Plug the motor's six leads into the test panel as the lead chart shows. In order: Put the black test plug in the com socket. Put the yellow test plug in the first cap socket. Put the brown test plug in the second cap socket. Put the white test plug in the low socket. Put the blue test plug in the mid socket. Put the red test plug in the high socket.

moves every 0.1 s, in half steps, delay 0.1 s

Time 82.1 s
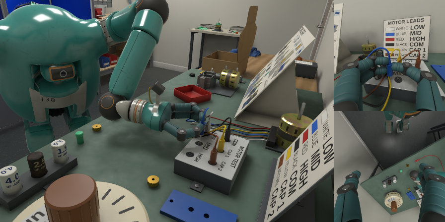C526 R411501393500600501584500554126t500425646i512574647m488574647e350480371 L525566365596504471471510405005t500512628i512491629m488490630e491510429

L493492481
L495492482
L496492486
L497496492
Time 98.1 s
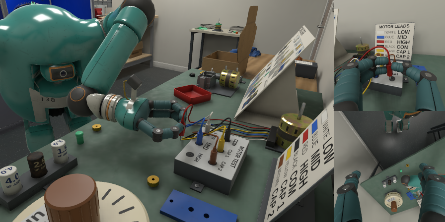C526 R411501393500600501584500554126t500425646i512574647m488574647e350480371 L514561352596506472471511405005t500512629i512491629m488489630e481512423

L522518487
L511516494
hold
hold
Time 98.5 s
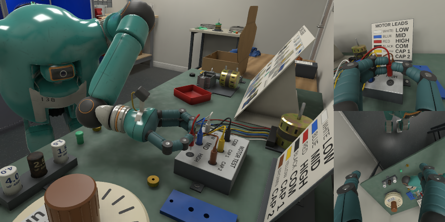C526 R411501393500600501584500554126t500425646i512574647m488574647e350480371 L518564350596505471471512405005t500512629i512491629m488489630e482515422

hold
hold
L500502500
hold
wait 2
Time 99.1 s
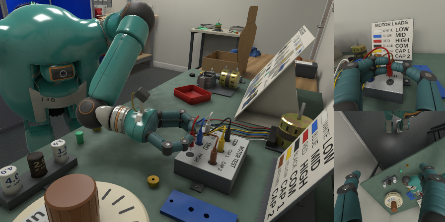C526 R411501393500600501584500554126t500425646i512574647m488574647e350480371 L518564350596505471471512405005t500512629i512491629m488489630e482515422

L500504503
L500506503497500500500
L500508503
L500510500
L498510499
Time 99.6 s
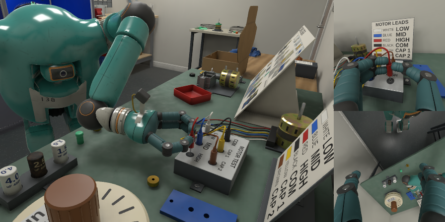C526 R411501393500600501584500554126t500425646i512574647m488574647e350480371 L518565350596505471471511405005t500512629i512491629m488489630e482517422

L500508500
L500510500
L500512500
hold
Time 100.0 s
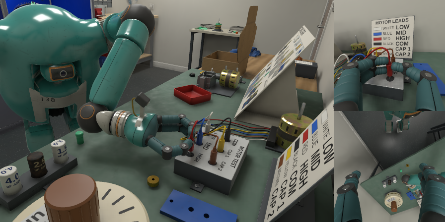C526 R411501393500600501584500554126t500425646i512574647m488574647e350480371 L518567350596505471471510405005t500512629i512491629m488489630e482518422

hold
hold
L500510500
L500516500
L500518500
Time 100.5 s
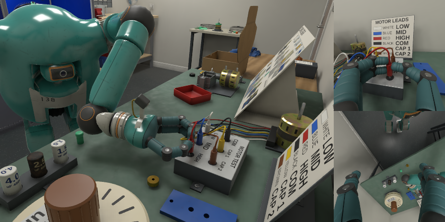C526 R411501394500600501584500554126t500425646i512574647m488574647e350480371 L518568350596505471471510405005t500512629i512491629m488489630e482519421

L500518500
L500522500
L500526500
L500524500
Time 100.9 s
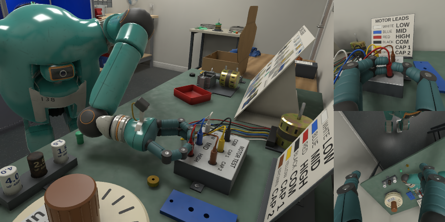C526 R411501394500600501584500554126t500425646i512574647m488574647e350480371 L518570350596504471471510405005t500511629i512490629m488489631e481520421

L500528500
hold
hold
hold
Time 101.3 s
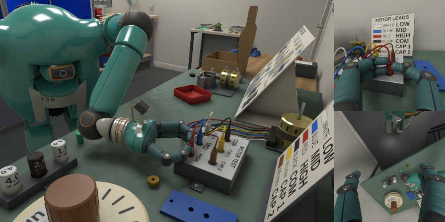C526 R411501394500600501584500554126t500425646i512574647m488574647e350480371 L517571350596504471471509405004t500511629i512490629m488489631e481521421

L500512500
L500504500
L500500500t500486490i500512494m500514492
L500498500
